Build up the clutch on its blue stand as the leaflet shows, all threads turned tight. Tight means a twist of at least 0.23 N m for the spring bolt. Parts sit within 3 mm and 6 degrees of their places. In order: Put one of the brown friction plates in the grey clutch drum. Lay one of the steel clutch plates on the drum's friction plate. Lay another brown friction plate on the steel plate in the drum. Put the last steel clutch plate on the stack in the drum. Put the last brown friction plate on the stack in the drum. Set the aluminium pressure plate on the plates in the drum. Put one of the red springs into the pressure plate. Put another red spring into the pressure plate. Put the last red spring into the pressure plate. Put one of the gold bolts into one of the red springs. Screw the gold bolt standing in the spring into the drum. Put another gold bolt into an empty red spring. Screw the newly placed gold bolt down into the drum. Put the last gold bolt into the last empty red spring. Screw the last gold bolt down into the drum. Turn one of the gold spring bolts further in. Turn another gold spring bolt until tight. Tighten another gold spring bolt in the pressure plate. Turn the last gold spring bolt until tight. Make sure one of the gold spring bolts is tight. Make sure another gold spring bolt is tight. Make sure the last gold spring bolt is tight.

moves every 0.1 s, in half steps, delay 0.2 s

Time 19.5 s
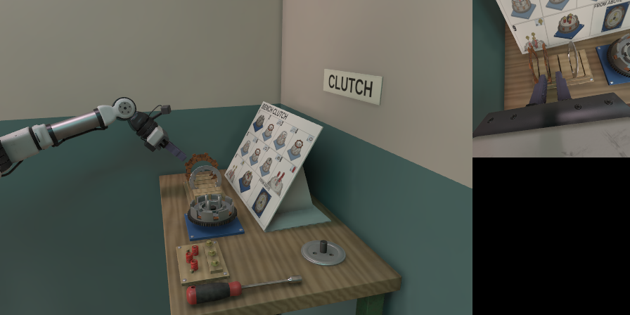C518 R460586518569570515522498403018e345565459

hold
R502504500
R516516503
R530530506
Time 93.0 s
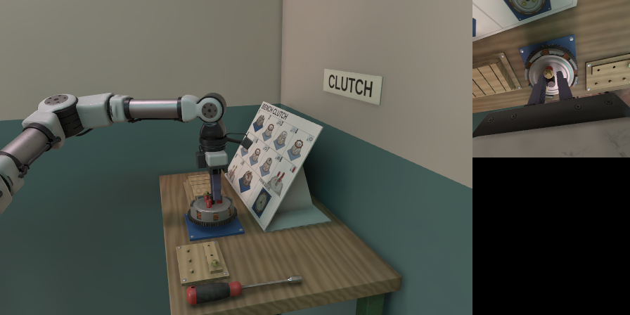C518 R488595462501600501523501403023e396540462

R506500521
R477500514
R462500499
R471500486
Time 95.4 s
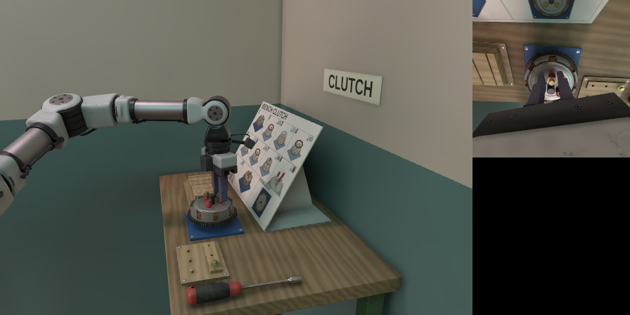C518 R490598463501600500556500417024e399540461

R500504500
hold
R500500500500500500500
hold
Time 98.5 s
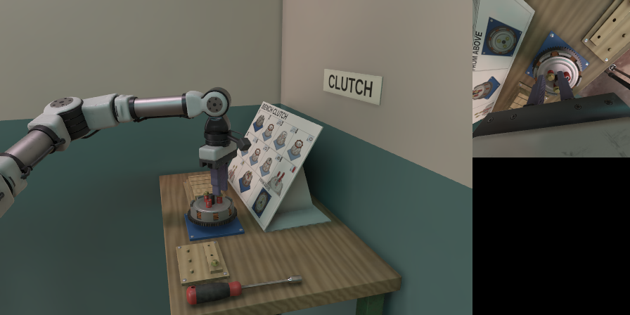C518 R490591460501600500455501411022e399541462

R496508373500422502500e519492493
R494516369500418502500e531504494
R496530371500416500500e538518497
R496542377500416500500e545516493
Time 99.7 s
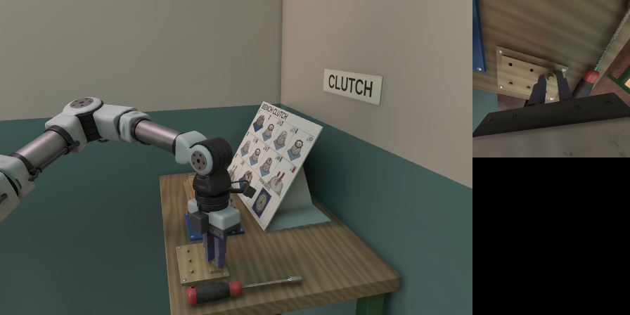C518 R489610410500600500568500427022e412542459

hold
R498500500500500500493
R498500500502500500478
hold
R500500500500500500500
hold
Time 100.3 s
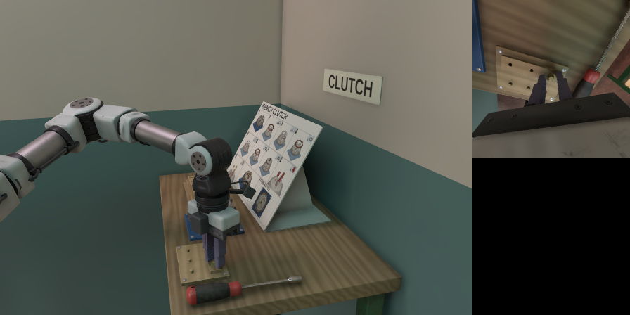C518 R489610410500600500568500427022e412542458

hold
hold
R500496500
R500478500
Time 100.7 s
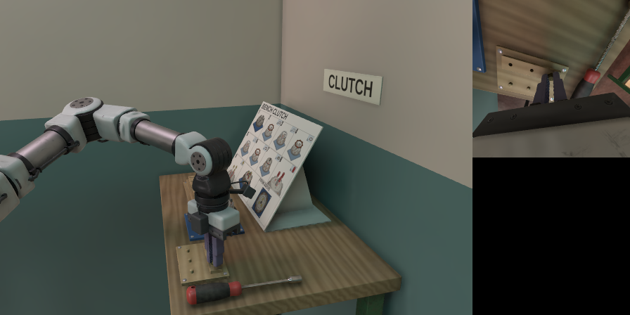C518 R489610410500600500568500427009e412542458

R500454502500498500500
R499428516500488500500e482474497
R495416534500478500500e476492504
R493422564500472500500e463498511
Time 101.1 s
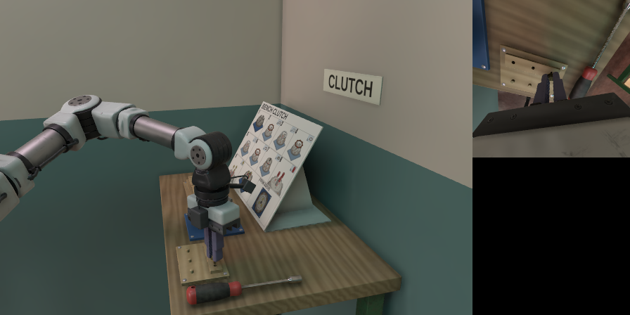C518 R489605410500600500568500427009e411540458

R491436590500470500500e455492511
R488452605500468500500e449486508
R485468611500468500500e451492508
R487484617502470500500e457500509
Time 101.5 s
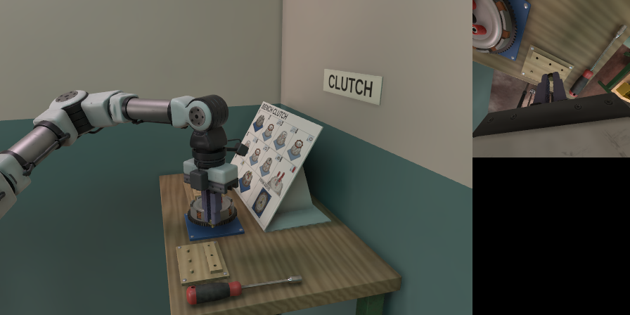C518 R487590420501600500579499439009e404537459

R487496615502470500500
R488508599500472500500
R490518575500478500500
R495526542502488500500
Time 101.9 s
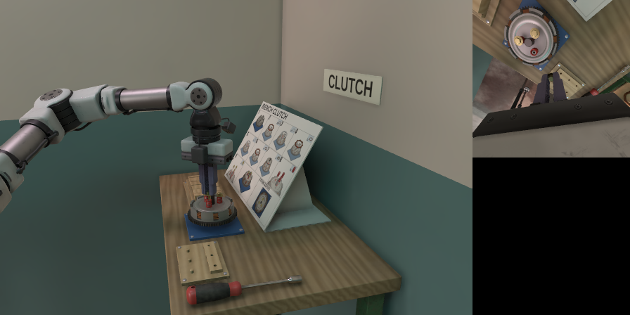C518 R484584446501600500592499461009e395537461

R499526514
R500518500
hold
R500500500
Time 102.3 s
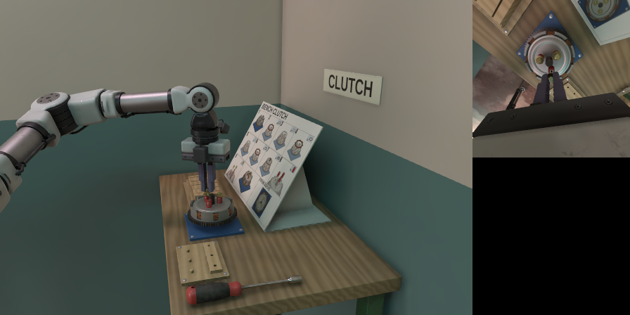C518 R483589457501600501596500471009e392539462

hold
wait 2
R502504500
R502508500
R502510500
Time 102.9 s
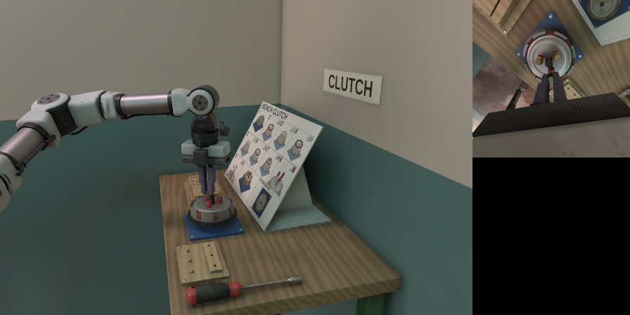C518 R483590457501600501596500470009e392540462

R500512500
hold
hold
hold
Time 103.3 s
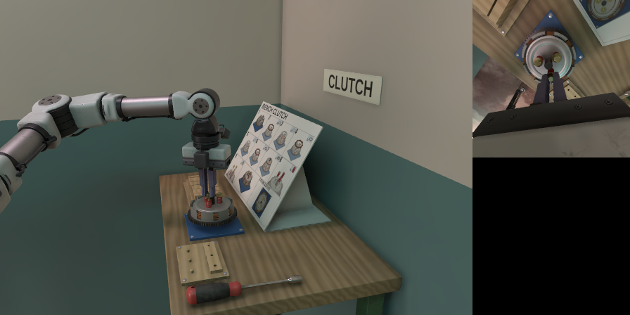C518 R483592457501600501596500470009e392541463

R500504500
R500508500
R500508500
R500504502500500500516
hold
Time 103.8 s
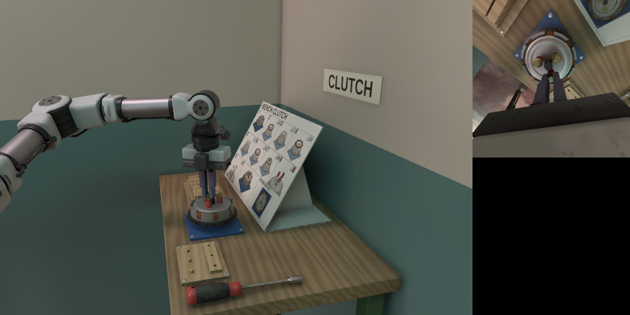C518 R483593457501600501596500470009e392541463

hold
hold
hold
hold
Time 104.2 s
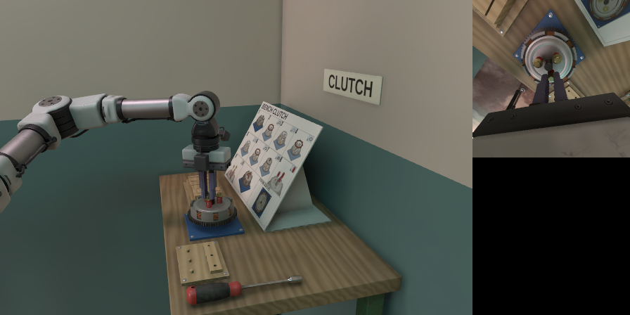C518 R483593457501600501596500470018e392541463

R500498498
hold
hold
hold
R498508500
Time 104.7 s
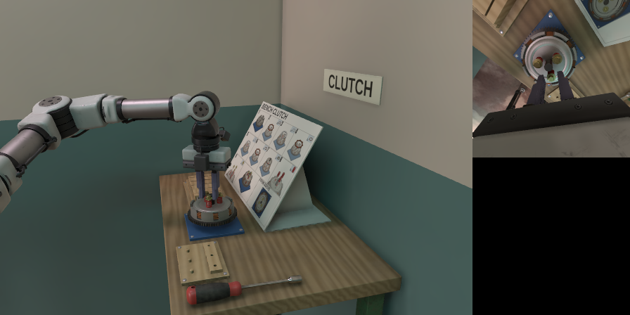C518 R483593457501600501596500470025e392541463

R494514498500500500496
R487512491
R485504485
R501500482
R517500491
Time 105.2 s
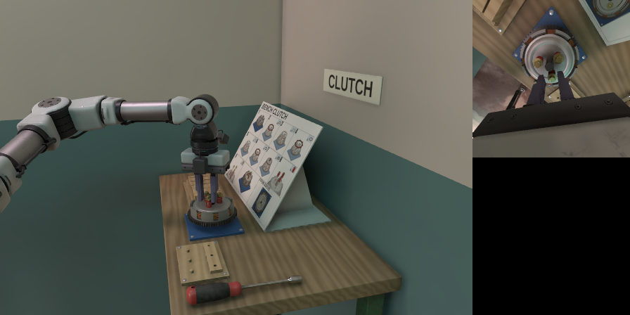C518 R482595456501600501596500471025e391542463

R523500514
R519500534
R503500532
R485500515
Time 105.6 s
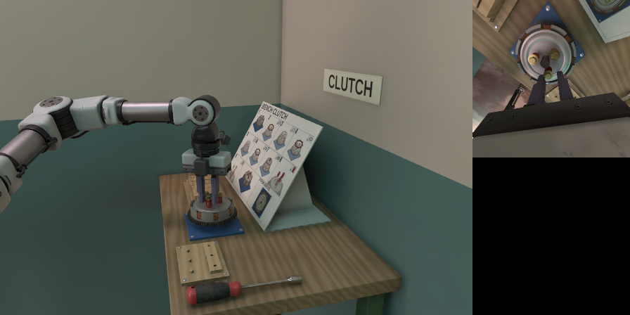C518 R483595455500600501596500471023e393542463

R477498488
R480498468
R497498468
R515498483
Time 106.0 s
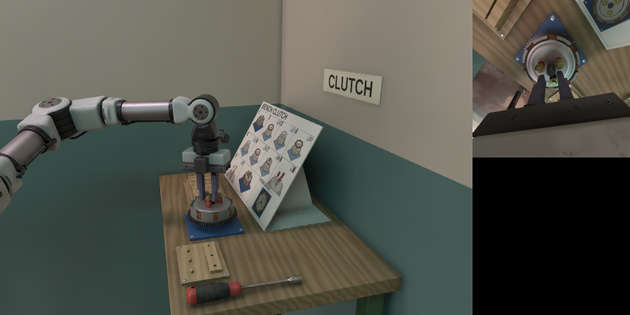C518 R483595459501600501596499470023e391542463

R523500512
R519500534
R503500532
R485500515
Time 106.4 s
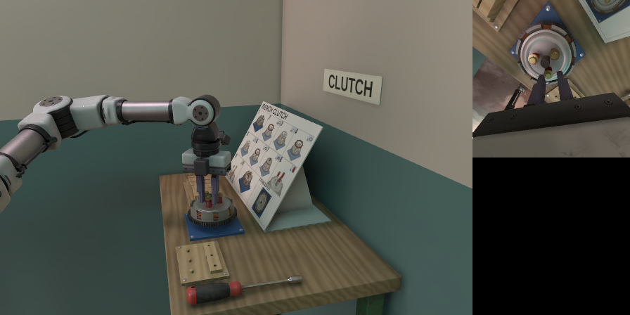C518 R483595454500600501596500471023e393541463

R475500488
R480500468
R497500468
R515498483
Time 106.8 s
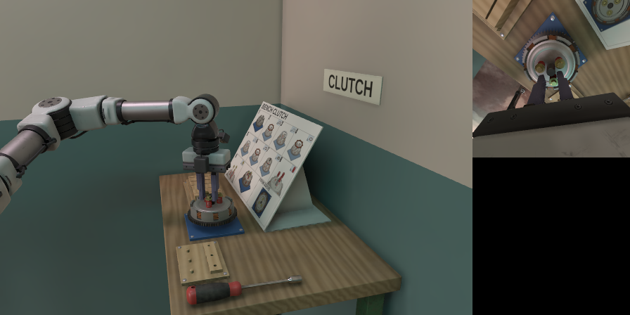C518 R482595458501600501596499470024e391542463

R523500512
R519500534
R503500532
R485500515
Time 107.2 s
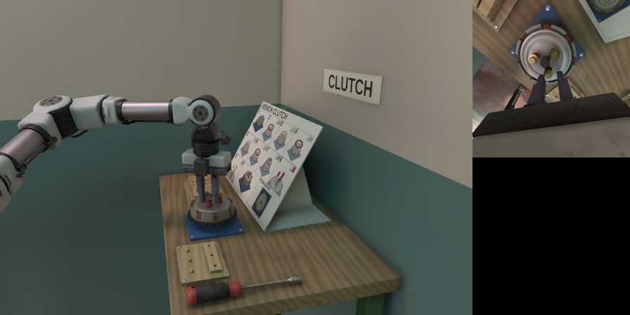C518 R483595454500600501596500471024e393541463

R475500488
R480500468
R497500468
R515498483
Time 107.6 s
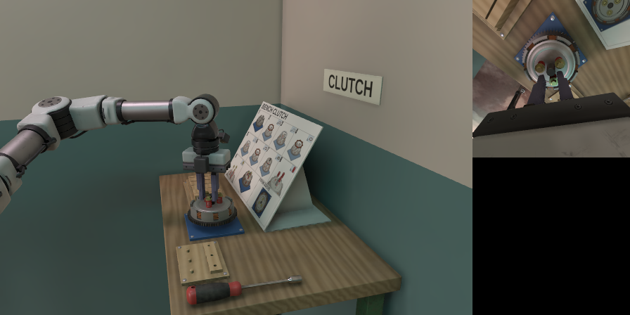C518 R482595458501600501596499470024e391542463

R523498512
R519500534
R503500532e498514504
R485500517e480508504
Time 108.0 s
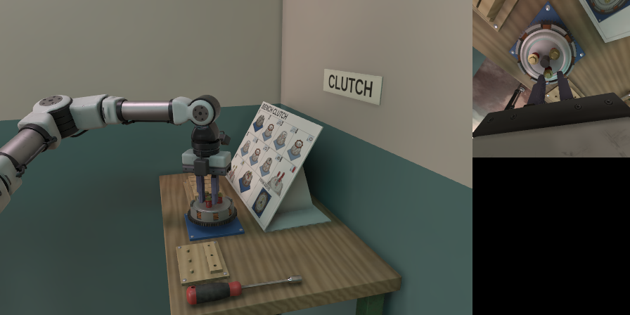C518 R483595454500600501596500471023e393541463

R475500490e474502504
R480498468e484496501
R497498468e504496498
R515500483
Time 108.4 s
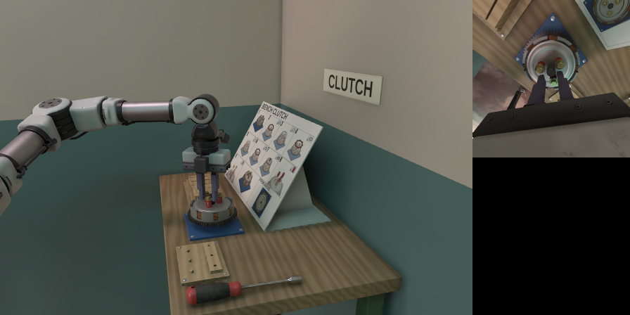C518 R483595459501600501596499470024e391542463

R523500512
R517502533
R503500532
R485500515
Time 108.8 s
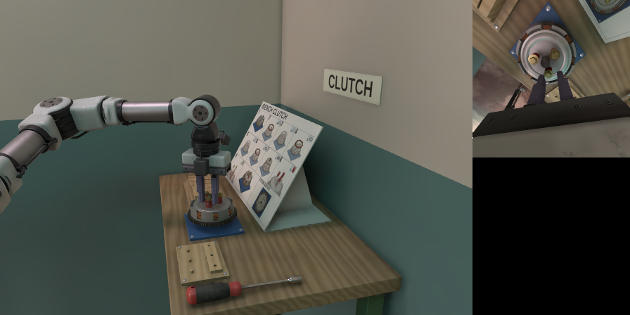C518 R483595455500600501596500471023e393542463

R475500488
R481500466
R497500468
R515500485
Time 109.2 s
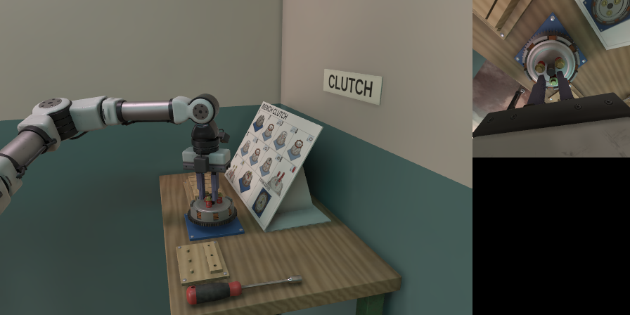C518 R483595459501600501596499470024e391542463

R523500512
R517502533
R501500532
R485500515
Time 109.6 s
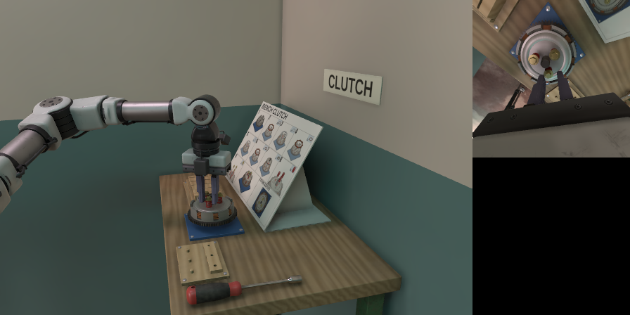C518 R483595455500600501596500471023e393542463

R477500488
R481500466
R497500468
R515500485
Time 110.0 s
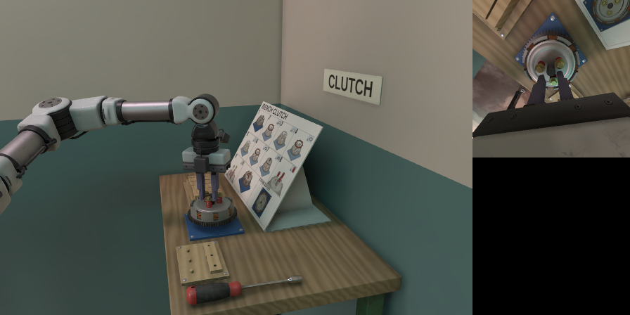C518 R483595459501600501596499470023e391542463

R523500512
R517500533
R501500532
R487500517
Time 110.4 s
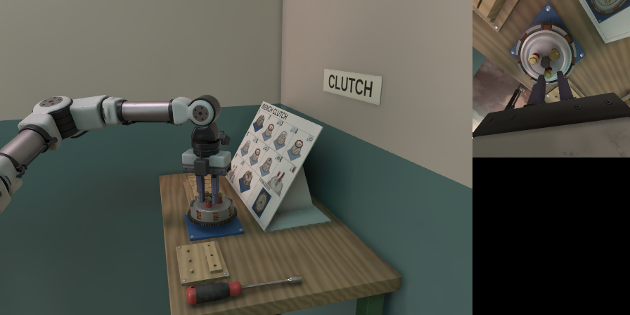C518 R483595454500600501596500471024e393542463

R486502495500500500504
R497504482500494500500
R500510480500460500500
R501514488500422500500
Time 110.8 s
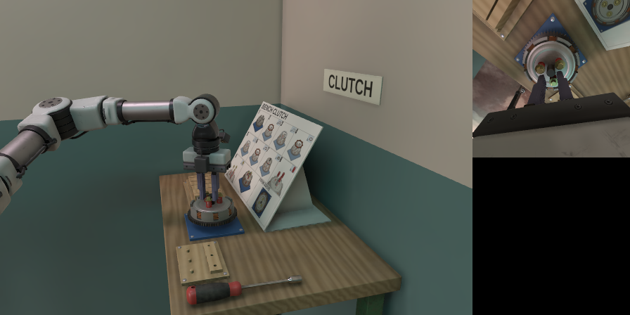C518 R483595459501600501596499471022e392542463

R502516496498404500500
R502516500498408500500
R502510502500440500500
R502502500500476500500
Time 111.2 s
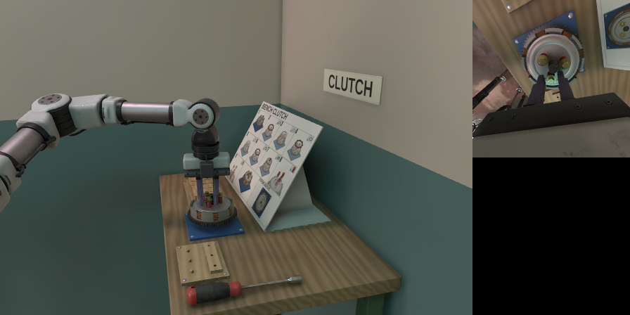C518 R483597456501600501600499507025e392540462

hold
hold
R498500500500500500497
hold
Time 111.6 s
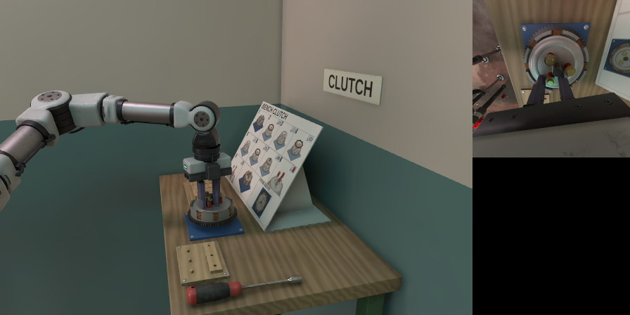C518 R483599456501600500591499542025e392538462

hold
R500500500500500500478
hold
hold
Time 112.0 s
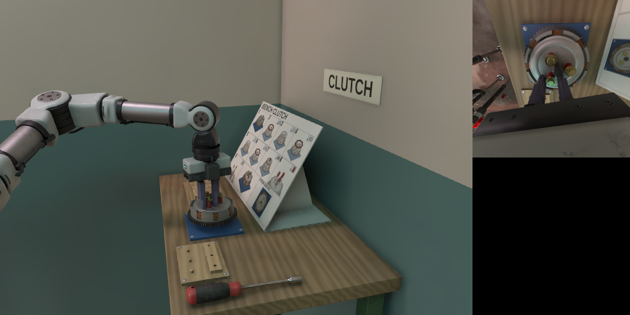C518 R483599456501600500591499542018e392538462

hold
R500504500500502502500
R500514500500508502500
R500526500500520500500
R498534500500550500500e497536512
R498534500500580502500e497538512
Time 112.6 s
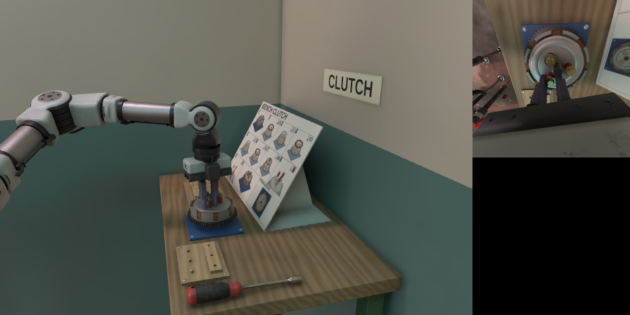C518 R483599456500600500591499541017e392538462

R496536500500598500500
R496536502500604500500
R496536502500604502500
R498536504500602500500
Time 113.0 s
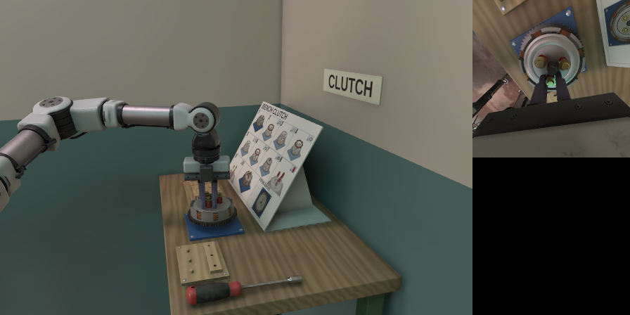C518 R483600456501600500600499493017e392543463

R498536504500598500500
R498532504500588500500
R500518502500556500500
R500502502500524500510
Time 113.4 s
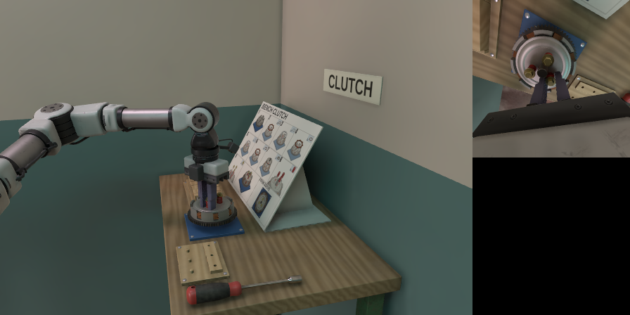C518 R482600456501600501571500430017e392546464

R500496502500508500508
hold
R502496500
R502498500
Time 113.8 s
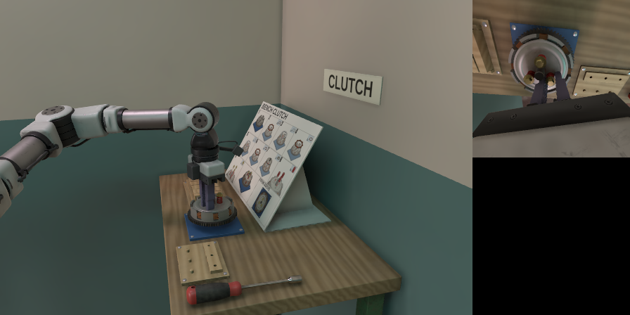C518 R482600456500600500551500414021e391547464

hold
hold
hold
hold
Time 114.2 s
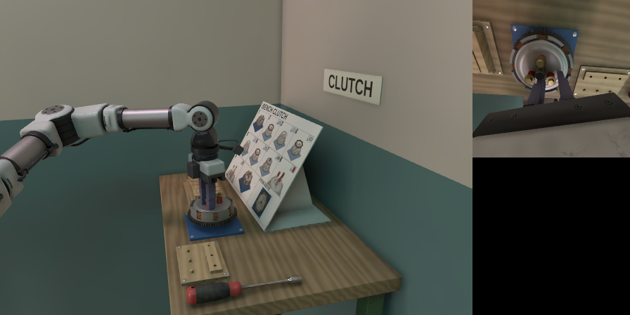C518 R482599456500600500551500414025e392547464

R500474500
R502450502500494500500
R519456518500470500500
R536482533500444500500
R539500535500442500500
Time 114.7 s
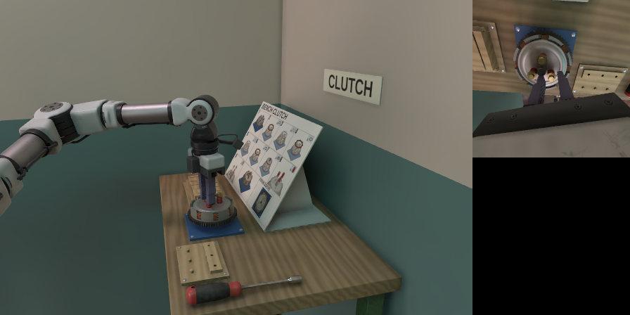C518 R482594457501600501552500415025e392544464

R530504526500454500500
R517506513500474500500
R506512504
R500532500
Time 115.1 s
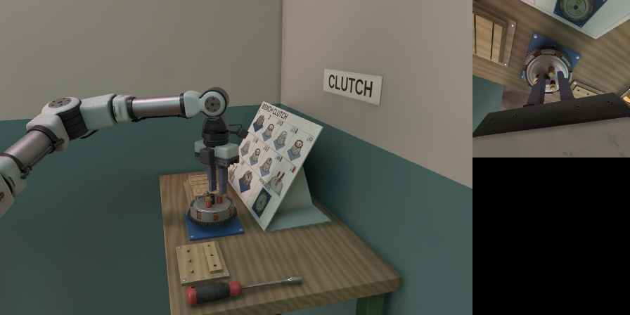C518 R489592462500600500577500436025e398542462

R500546500500502500497
R500536500
R500514500500500500475
hold
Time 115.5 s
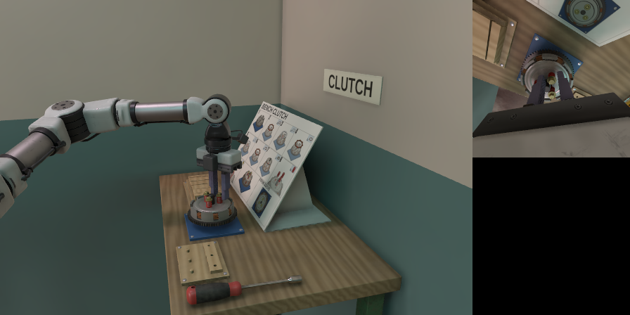C518 R490597463500600500582500442025e399545463

hold
hold
R500500500500502500500
R500512500500508500500
R500524500500520500500
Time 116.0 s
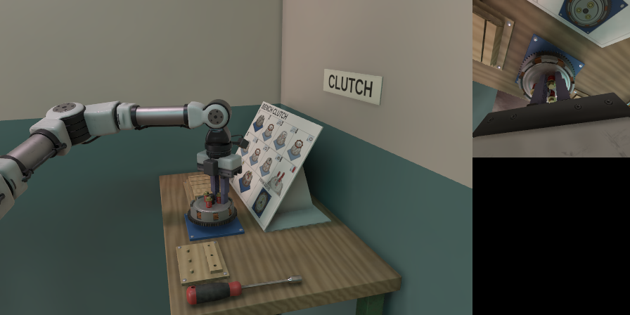C518 R490599463500600500582500442017e399545463

R500532500500550500500
R500534498500578500500
R502536498500596500500
R502536498500602500500
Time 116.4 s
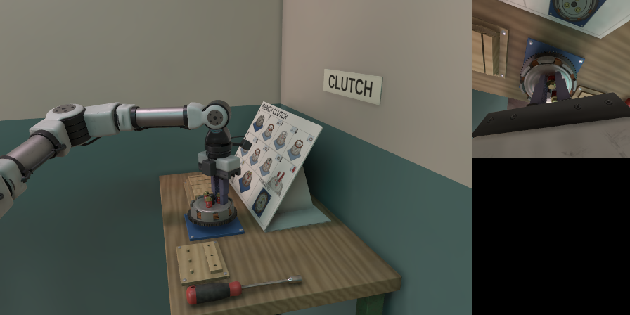C518 R490600463501600501565500424017e399546463

R502536498500604500500
R502536498500604500500
R502536498500600500500e502532506
R500532498500588500500e500530506
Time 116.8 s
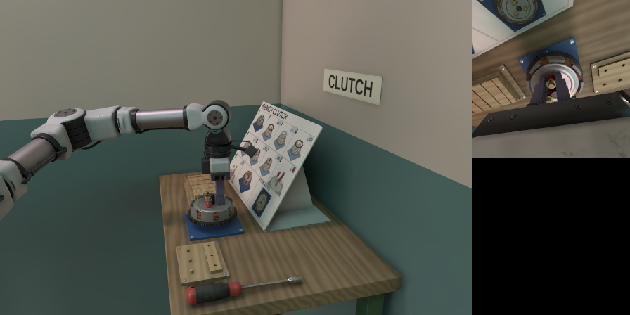C518 R490600463501600500500500400017e399549464

R500518498500556500500
R500502500500524500510
R500496500500508500508
R500494500500502500500
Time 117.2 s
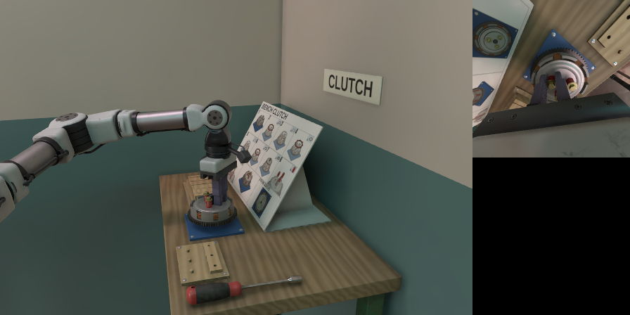C518 R490600463501600501453501412017e400552464

hold
hold
hold
hold
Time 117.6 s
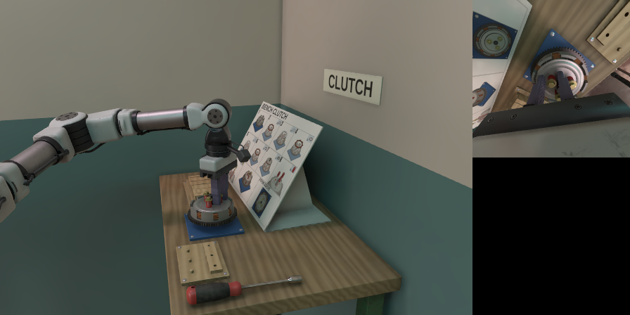C518 R490599463500600501451501413025e400551464

hold
R500474500
R496450502500496500500
R475456506500470500500
R453482514500444500500
R451498516500442500500
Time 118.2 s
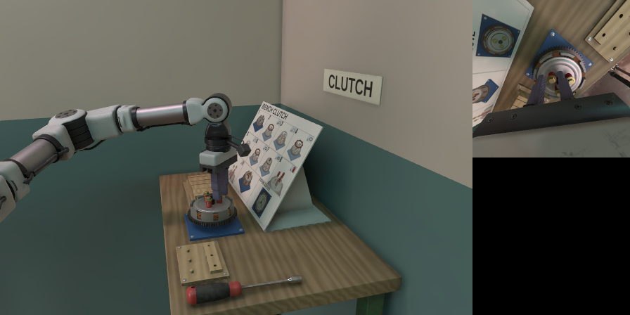C518 R490595463500600501451501413025e400549464

R463504513500456500500
R481508507500476500500
R494514502500490500500
R500530500
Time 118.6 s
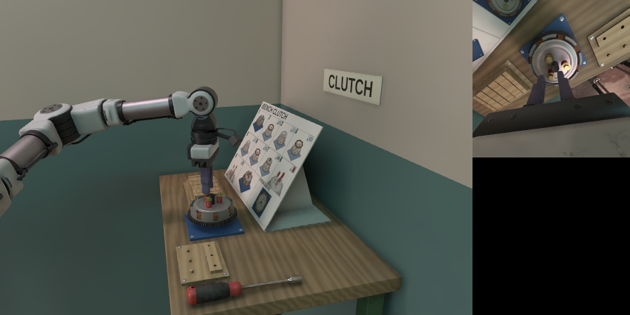C518 R481592465501600501487501401025e391546464

R500544500500500500497
R500538500
R500516500
R500500500500500500476
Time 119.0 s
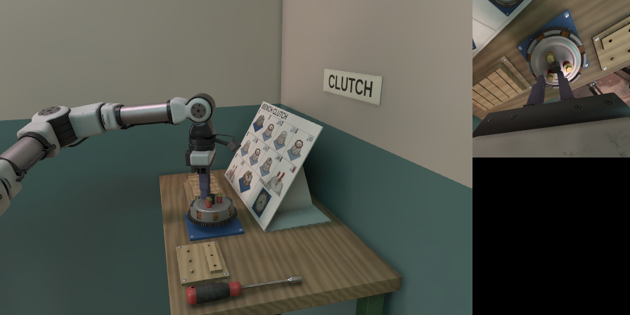C518 R480596466501600501491501400025e389548465

hold
hold
R500502500500502500500
R500512500500508500500
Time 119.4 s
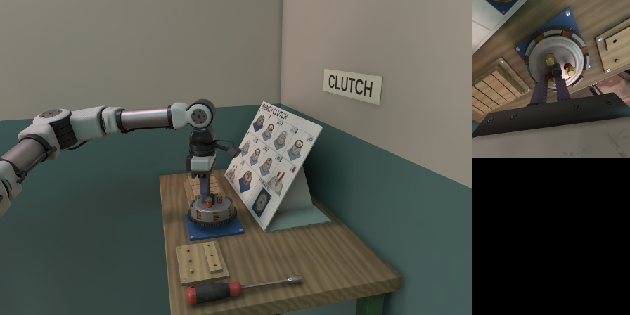C518 R480599466500600501491501400017e389549465

R500526500500520500500
R500532500500550500500
R500534502500580502500
R502536502500598502500
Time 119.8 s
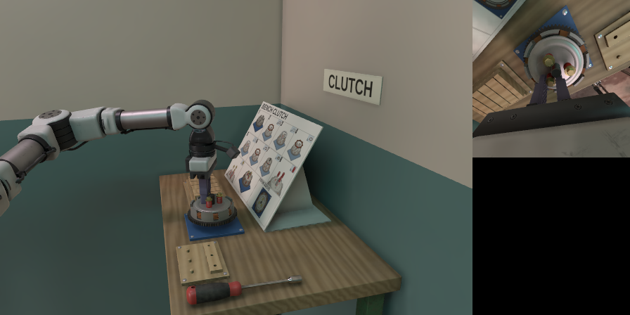C518 R480600466501600501485501401017e389550465

R502536502500604500500
R502536502500606500500
R502536504502604500500
R502536502500598500500
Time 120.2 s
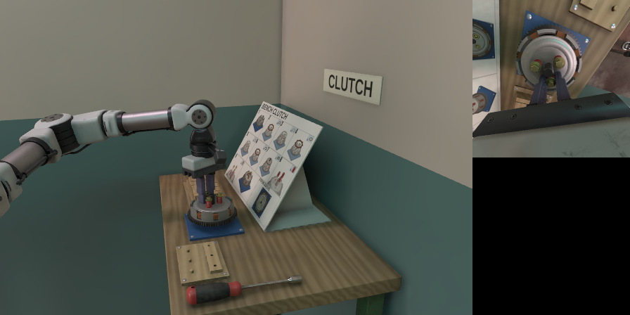C518 R481600466501600500424501435017e390553466

R502532504500588500500
R502518506500556500500
R502502502500524500510
R502496502500508500507
